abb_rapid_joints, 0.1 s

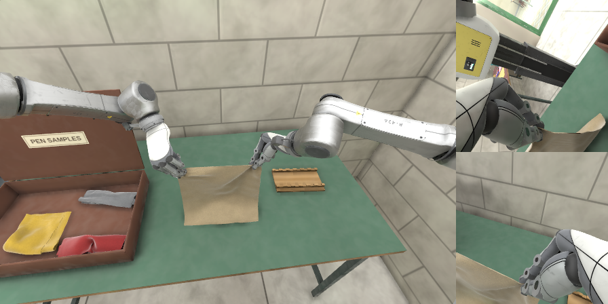R joints 51 68 -49 120 -122 56 -105, 552 -145 1056, -1 44 -90, 100 1 0, 0, tips 17 41 136, 26 49 134, 7 53 136, -11 47 60. L joints 94 48 -114 82 -25 76 15, 541 85 1055, 0 -47 -88, 100 1 0, 0, tips 17 -44 135, 26 -54 136, 5 -48 133, -11 -46 60. Torso joints 806. Base. Camera 135 -10 1511, 72 -9 -69, -12 -99 0
T_ROB_R: MoveAbsJ [50.5,68.1,-49.2,120.4,-122.0,55.9,-105.4], vmax, fine, tool0;
T_ROB_R: g_MoveTo 0.0;
T_ROB_R: Set_thumb [16.9,41.3,135.5];
T_ROB_R: Set_index [26.4,49.2,133.9];
T_ROB_R: Set_middle [7.4,52.7,136.1];
T_ROB_R: Set_ring [-10.6,46.9,60.1];
T_ROB_L: MoveAbsJ [94.0,47.9,-113.8,82.4,-24.6,75.6,14.9], vmax, fine, tool0;
T_ROB_L: g_MoveTo 0.0;
T_ROB_L: Set_thumb [17.3,-43.5,135.2];
T_ROB_L: Set_index [26.2,-53.9,135.7];
T_ROB_L: Set_middle [4.9,-47.7,133.4];
T_ROB_L: Set_ring [-11.0,-46.4,60.0];
Set_torso [806.3];
Set_base [0.0,0.0,0.0];

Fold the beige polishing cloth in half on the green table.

T_ROB_R: MoveAbsJ [50.4,66.1,-50.3,116.4,-122.8,53.9,-107.7], vmax, fine, tool0;
T_ROB_R: g_MoveTo 0.1;
T_ROB_R: Set_thumb [19.9,66.3,126.5];
T_ROB_R: Set_index [22.7,42.0,130.4];
T_ROB_R: Set_middle [5.2,40.9,129.4];
T_ROB_R: Set_ring [-10.6,46.2,60.2];
T_ROB_L: MoveAbsJ [92.3,45.4,-113.7,76.9,-24.5,77.5,13.1], vmax, fine, tool0;
T_ROB_L: Set_thumb [19.9,-66.4,125.4];
T_ROB_L: Set_index [23.1,-43.0,131.0];
T_ROB_L: Set_middle [5.4,-41.5,129.6];
T_ROB_L: Set_ring [-11.0,-46.3,60.4];
Set_base [0.0,-0.1,0.0];
